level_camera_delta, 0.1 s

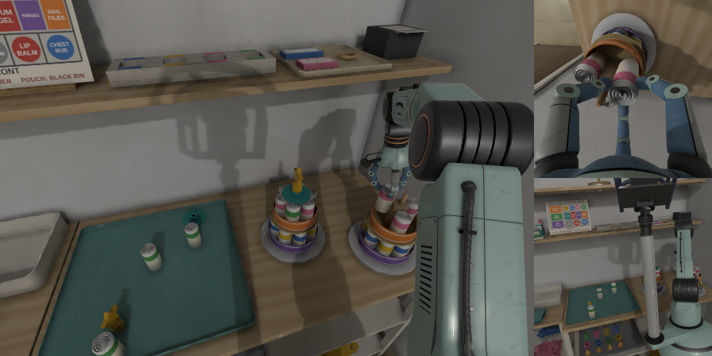R 367 494 563, 14 98 -12, 23 9 97, 39, tips 0 -27 146, 24 14 146, -24 15 146. Base. Camera 730, 0 63 78, 100 0 0

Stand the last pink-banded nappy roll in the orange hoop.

R501510500501500501486t500508497i488494495m511494496 B500500500
